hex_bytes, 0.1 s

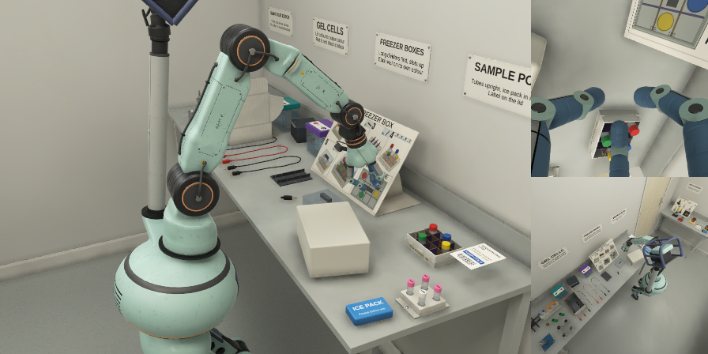R 290 659 1316, 33 94 12, 93 -35 12, 32, tips 0 -24 146, 21 12 147, -21 12 146. Base. Camera 813, -2 43 90, 100 4 0

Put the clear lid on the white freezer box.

90475C7E8859810781C62800800800800800800800800800800800800
